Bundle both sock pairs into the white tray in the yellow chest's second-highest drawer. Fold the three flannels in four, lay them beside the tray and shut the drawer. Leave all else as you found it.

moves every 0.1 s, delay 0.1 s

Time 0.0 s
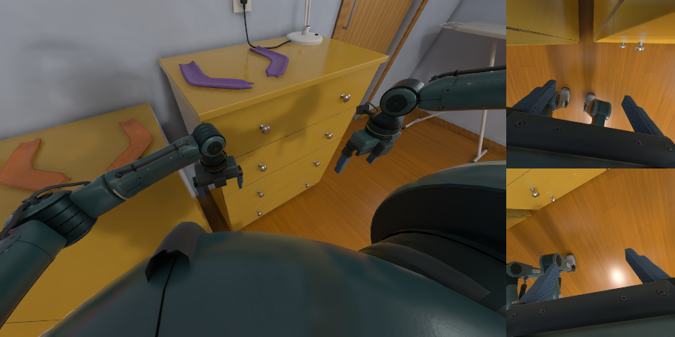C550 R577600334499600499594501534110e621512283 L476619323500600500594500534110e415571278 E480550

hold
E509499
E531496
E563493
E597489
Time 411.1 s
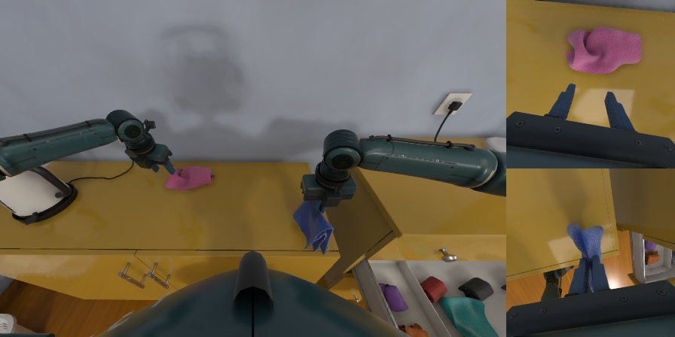C543 R546604316507600504600493501009e613546289 L423606357500597526599504484050e382543280 E500543

hold
hold
hold
hold
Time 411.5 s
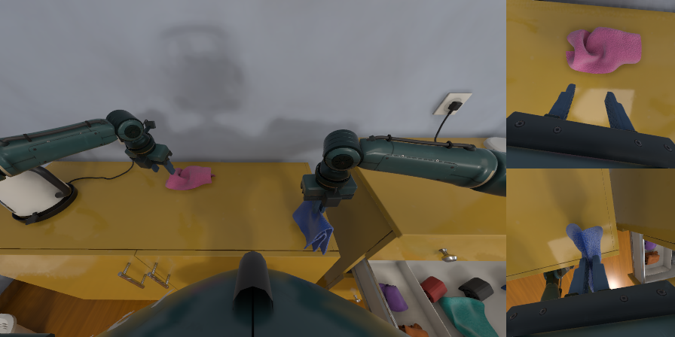C543 R546604316507600504600493501009e613546289 L423606357500597526599504484050e382543280 E500543

R511503489499500500500
R522505477499500501500
R527506472499500502500
R527505472498499502500
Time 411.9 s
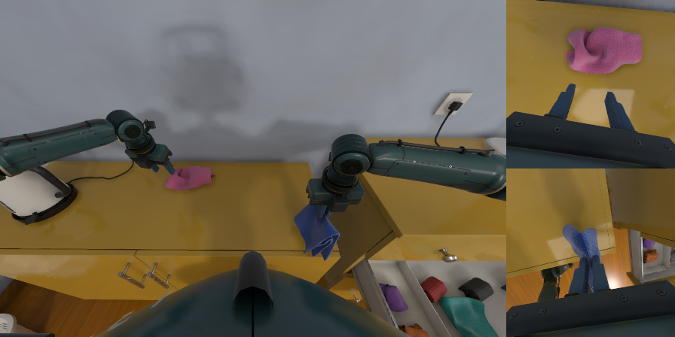C543 R550605312506600503600494501008e618547284 L423606357500597526599504484050e382543280 E500543

R526506472
R526506472498500501500
R526507473498500502500
R526509474498500502500
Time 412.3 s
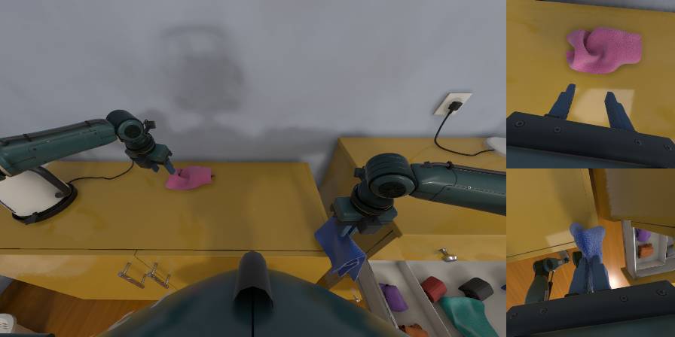C543 R563608299503600501600497501008e630546264 L423606357500597526599504484050e382543280 E500543

R526513476
R525517478
R525519480
R525521481
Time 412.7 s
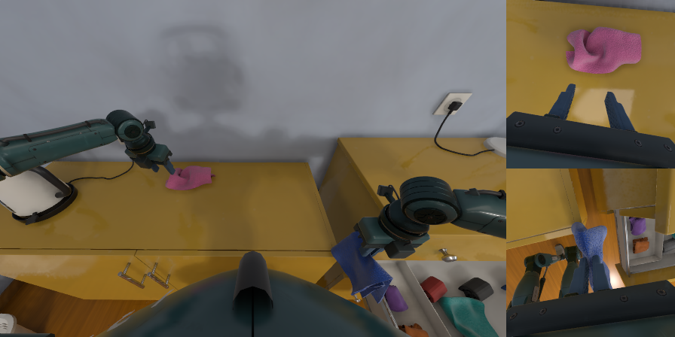C543 R574614289501600500600499501008e635544246 L423606357500597526599504484050e382543280 E500543

R526521482
R527520481
R529518480
R531516480e499489464
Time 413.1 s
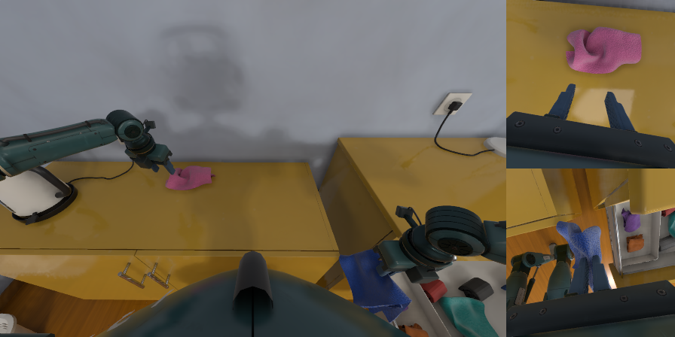C543 R583622282501600500600499501008e636541236 L423606357500597526599504484050e382543280 E500543

R533515479
R534514480
R536514481
R538513484500500499500
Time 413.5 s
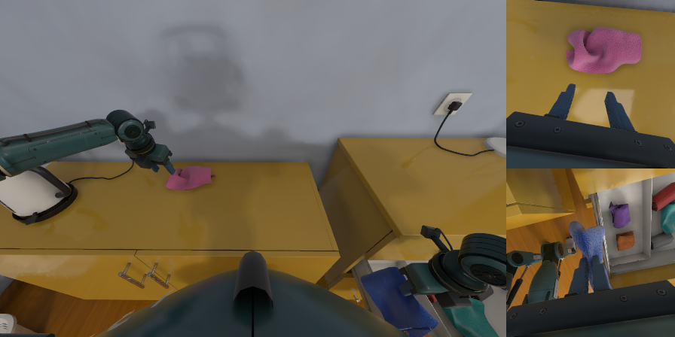C543 R597628273501600500600499501008e635535221 L423606357500597526599504484050e382543280 E500543

R540511488500500496500
R543509492499500492500
R545507497499500490500e499499495
R547506499500500490500
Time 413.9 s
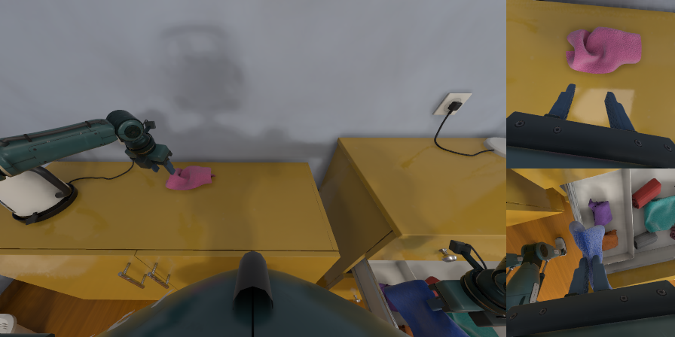C543 R614634268506600500600494501008e633531215 L423606357500597526599504484050e382543280 E500543

R547506500500500490500
R547507500500500490500
R547507500500500490500
R546506499500500490500
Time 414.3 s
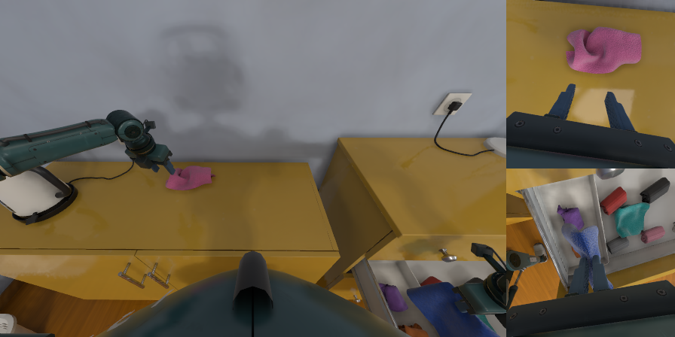C543 R634637269520598500598480501008e633531215 L423606357500597526599504484050e382543280 E500543

R546507500500500490500e502505505
R545508501500500490500e503508508
R544510501500499490500e503509510
R543512501500499490500e504509516
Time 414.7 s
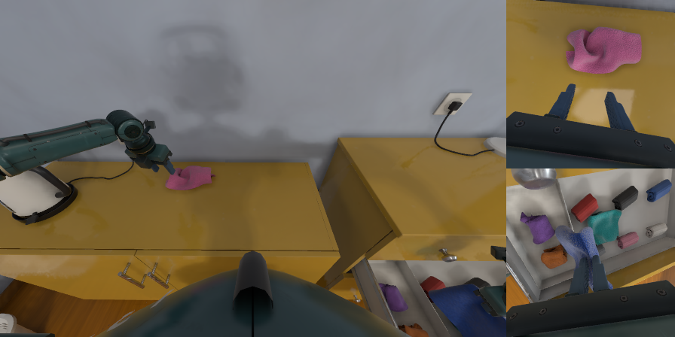C543 R654640269533594500594467501008e634533217 L423606357500597526599504484050e382543280 E500543

R542515500500500491500
R541515501500500491500
R541516501500500491500
R541515502501500491500
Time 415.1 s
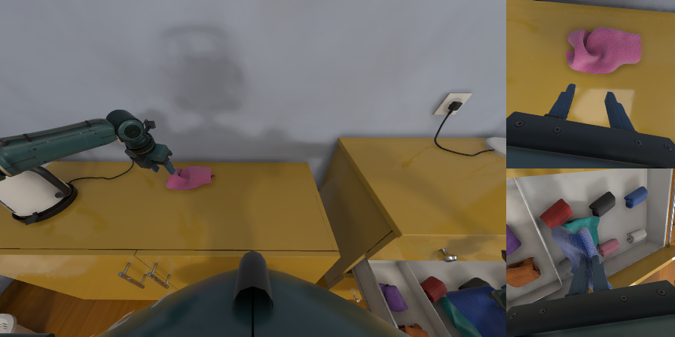C543 R672646269545589500589455501008e636537225 L423605357500597526599504484050e382543280 E500543

R540515501501500491500
R540516501500500491500
R540516501500500491500
R538514502500500491500
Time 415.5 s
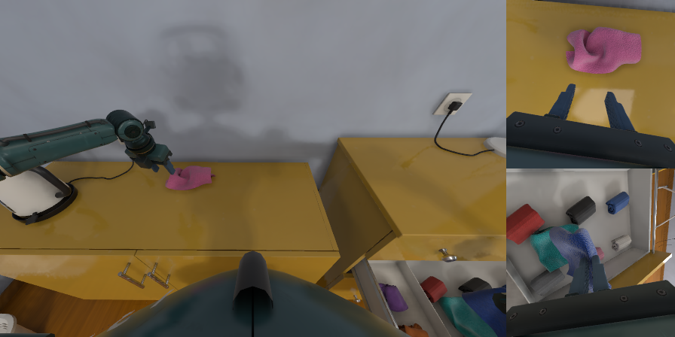C543 R689653270556583500583444501008e636544237 L423606357500597526599504484050e382543280 E500543

R524508501
hold
L500500500
R499500500500500499500
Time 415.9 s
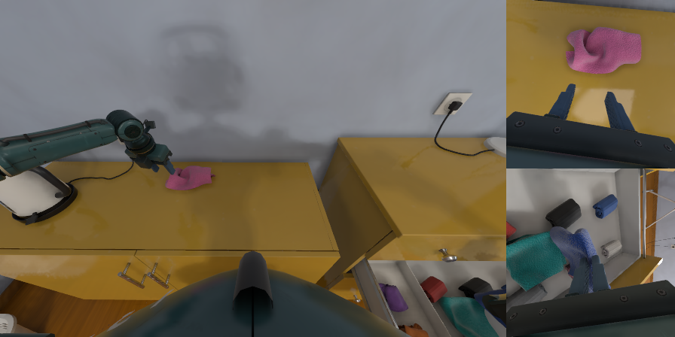C543 R700657270562579500579438501008e635550244 L422606357500597526599504484050e382543280 E500543

hold
hold
hold
hold
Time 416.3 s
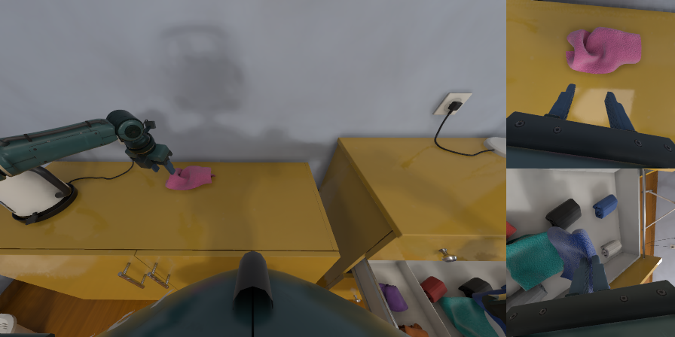C543 R700657270562578500578438501008e635550244 L423606357500597526599504484050e382543280 E500543

hold
hold
hold
hold
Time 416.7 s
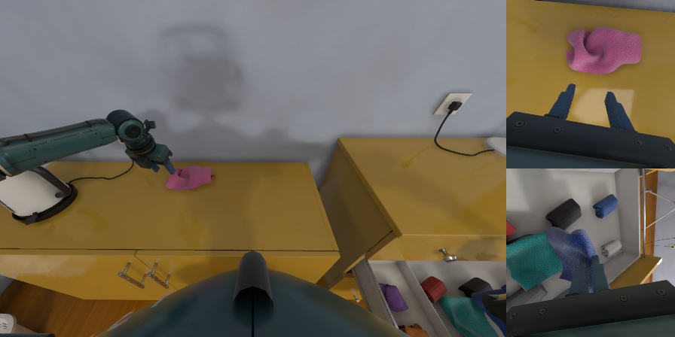C543 R700657270562578500578438501008e635550244 L423606357500597526599504484050e382543280 E500543

hold
hold
hold
hold
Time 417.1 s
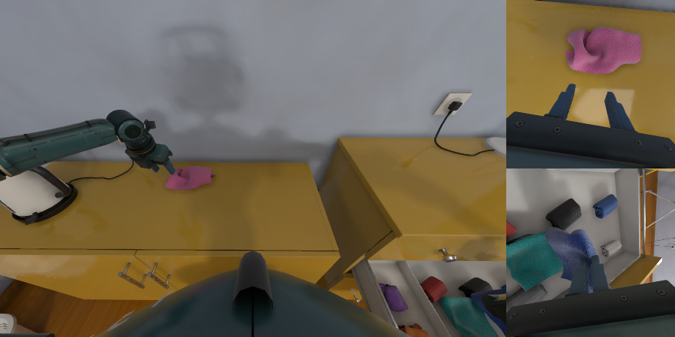C543 R700657270562578500578438501008e635550244 L423606357500597526599504484050e382543280 E500543

hold
R503508502500501499500
R505516503501501498500
R504520504501500498500
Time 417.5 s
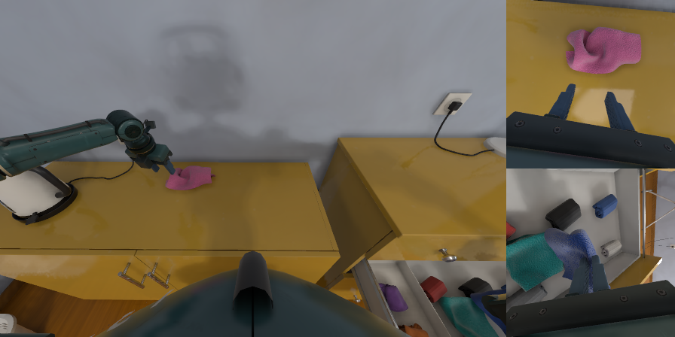C543 R700659271563578500578437501008e634554248 L423606357500597526599504484050e382543280 E500543

R502517502500500498500
R496514502500500499500
R491512501500500501500
R487510501500500502500
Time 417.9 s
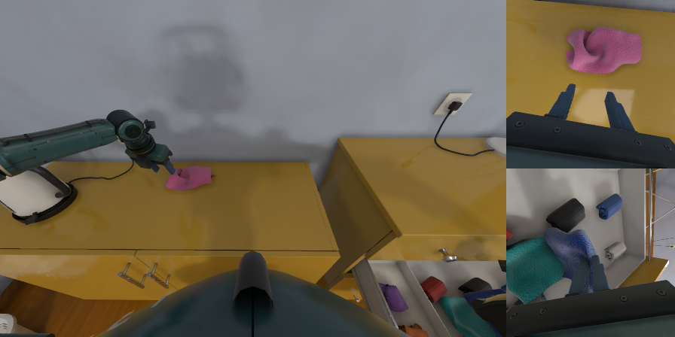C543 R700666272564577501577436500008e632559251 L423606357500597526599504484050e382543280 E500543

R485509501500500502500
R484509500500500502500
R484509500500500502500
R484510500500500502500
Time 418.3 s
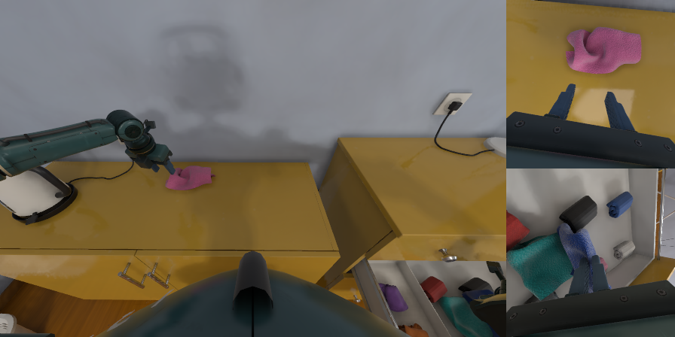C543 R694670272561579500579439500008e632560251 L423606357500597526599504484050e382543280 E500543

R484510500500500503500
R485511500500500503500
R486512500500500503500
R486514500500500504500
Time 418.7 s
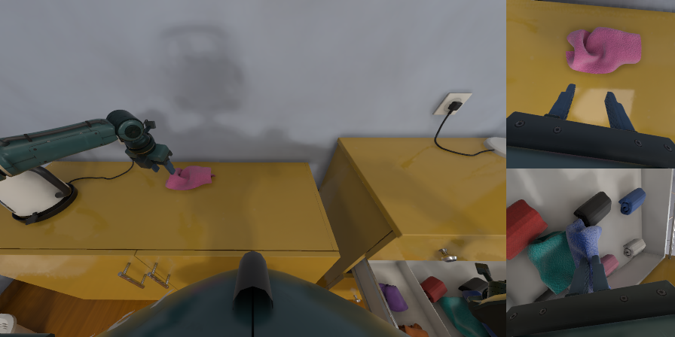C543 R688674272558581500581442500008e631561252 L423606357500597526599504484050e382543280 E500543

R487514500500500504500
R487514500500500504500
R487514500500500504500
R487514500500500504500
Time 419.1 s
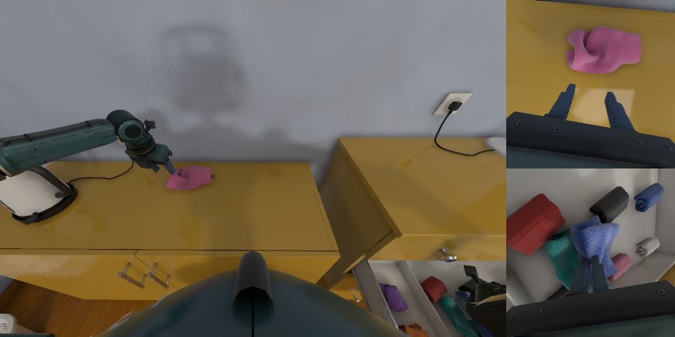C543 R682680272554584500584446501008e630564253 L423606357500597526599504484050e382543280 E500543

R487513500500500503500
R492508499500500502500
hold
hold
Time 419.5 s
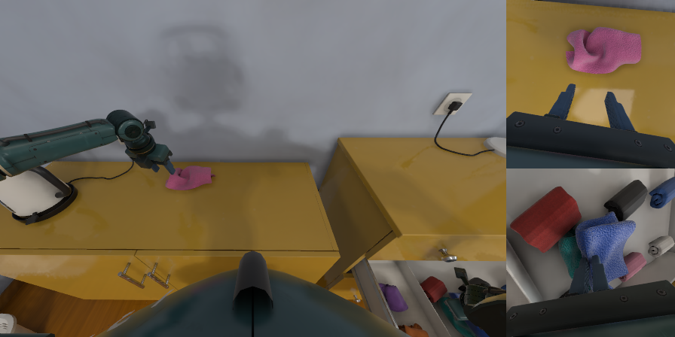C543 R677685271550586500586450501008e628567254 L423606357500597526599504484050e382543280 E500543

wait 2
R497503500
R494506500500500499500
R492507500
R492507500500500499500
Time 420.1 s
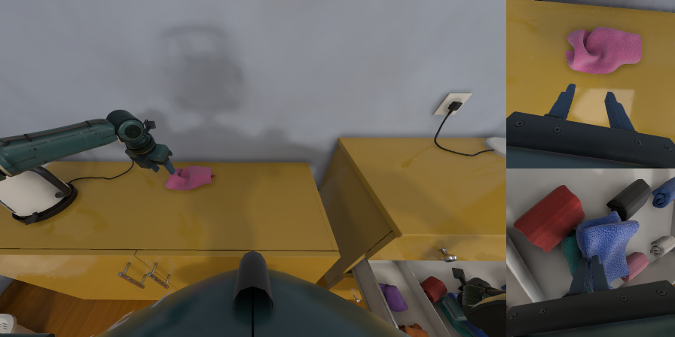C543 R676686271551586500586449501008e628568254 L423606357500597526599504484050e382543280 E500543

R492507500
R492507500500500499500
R495504500
hold
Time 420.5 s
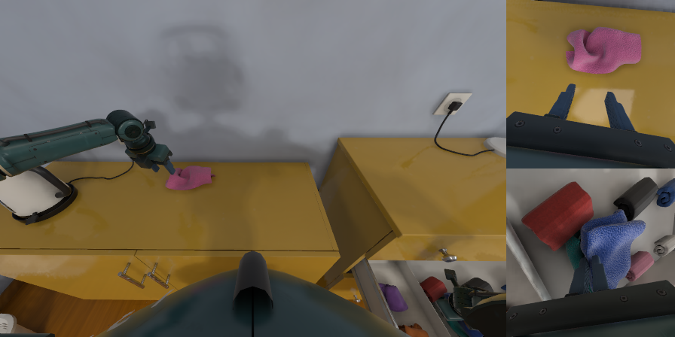C543 R673689271552585500585448501008e627571255 L423606357500597526599504484050e382543280 E500543

hold
hold
R499501500500500500507
hold
R500500500
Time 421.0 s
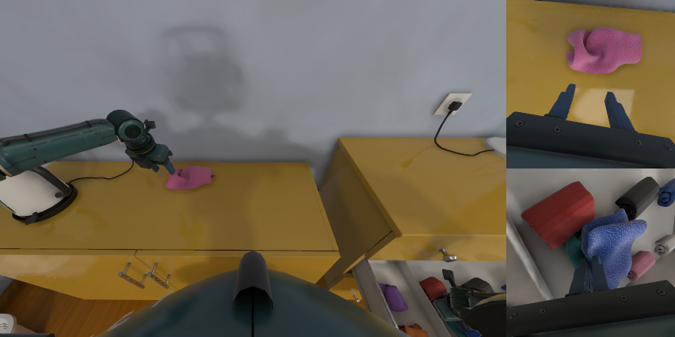C543 R672690271553585500585447501015e627571255 L423606357500597526599504484050e382543280 E500543

hold
R500500500500500500515
R499499500
R498498500
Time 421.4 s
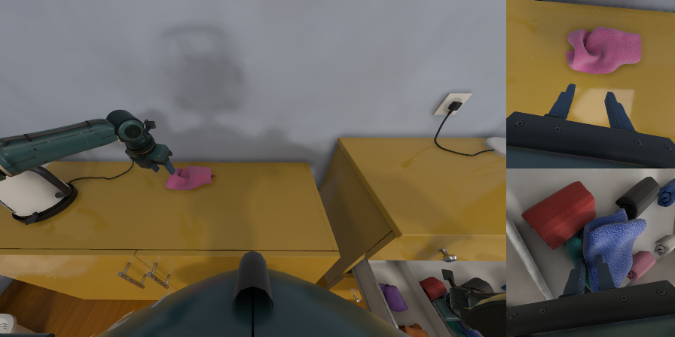C543 R672690271553585500585447501024e627571255 L423606357500597526599504484050e382543280 E500543

R497495500
R495493500
R493492500
R492491500
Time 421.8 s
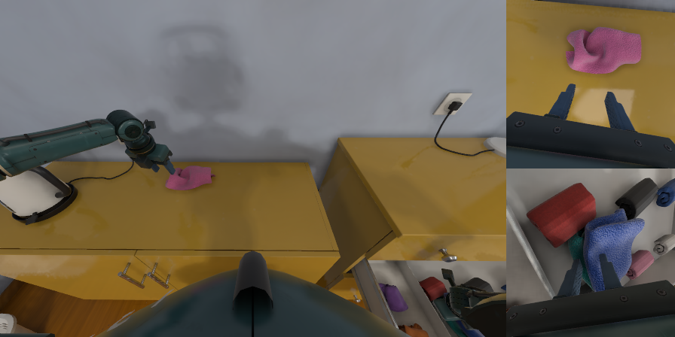C543 R670687271553585500585447501030e628568254 L423606357500597526599504484050e382543280 E500543

R493487500
R493484501500500501500
R493479502500500505500
R495474503500500509500
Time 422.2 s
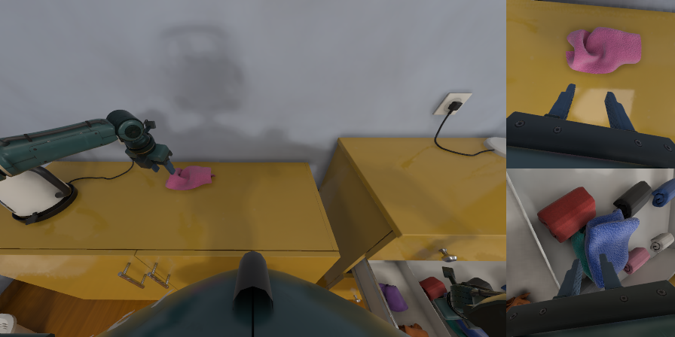C543 R667682271552585500585448501030e631563252 L423606357500597526599504484050e382543280 E500543

R496470502500500511500
R496468502500500512516
R495467503500500511500
R496467503500500509527
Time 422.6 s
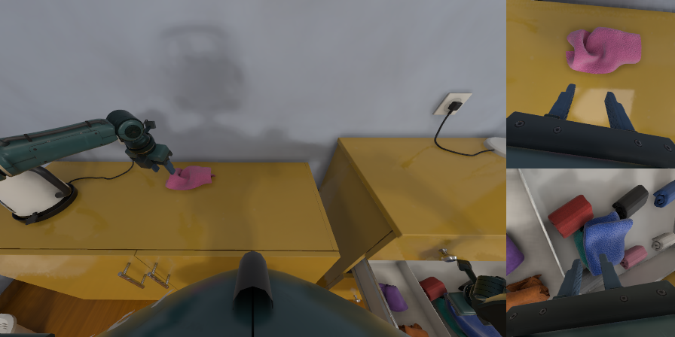C543 R665670273539592500592461501033e635550244 L423606357500597526599504484050e382543280 E500543

R496468502500500509500
R496470501500500508500
R497481501500499505500
hold
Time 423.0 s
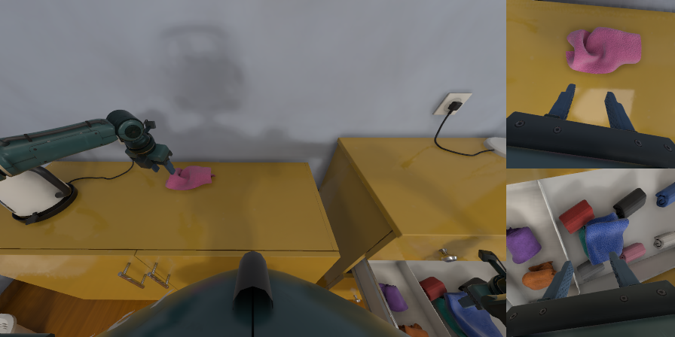C543 R663656274527596500596473500060e636541234 L423606357500597526599504484050e382543280 E500543

hold
hold
R483493497499498502500
R465486495499496504500e499490480
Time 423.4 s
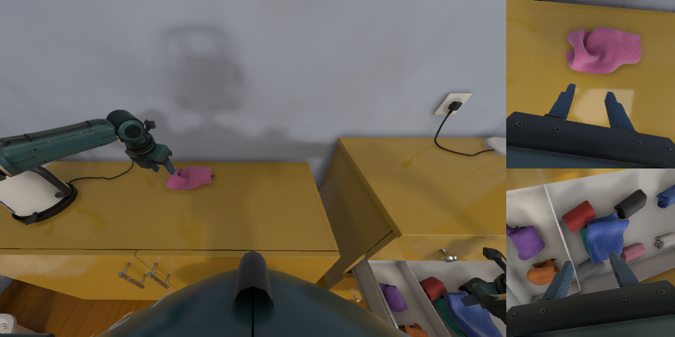C543 R663655274526597501597474501060e636540232 L423606357500597526599504484050e382543280 E500543

R458482494499494505500
R458483494499494505500
R458483494498494506500
R461484494498495505500
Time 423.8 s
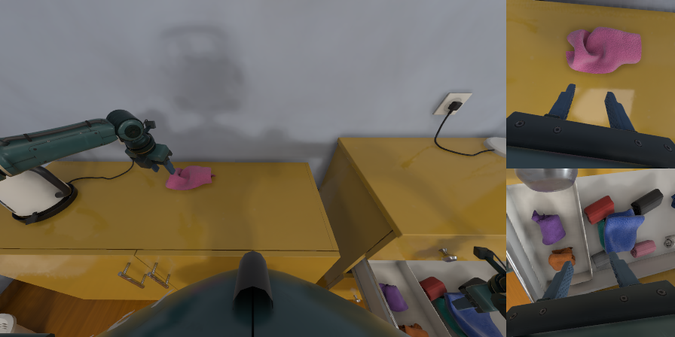C543 R647648271519598501598481509060e635535224 L423605357500597526599504484050e382543280 E500543

R475490496499497503500
R491497499
R499500500
hold
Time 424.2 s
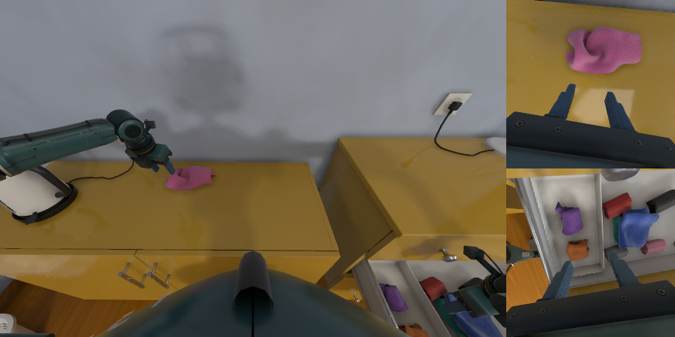C543 R636643270515599500598485514060e635532220 L423605357500597526599504484050e382543280 E500543

R497500500500499501500
R485497499499494503500
R472493499499489506500e498499493
R466490498499486507500
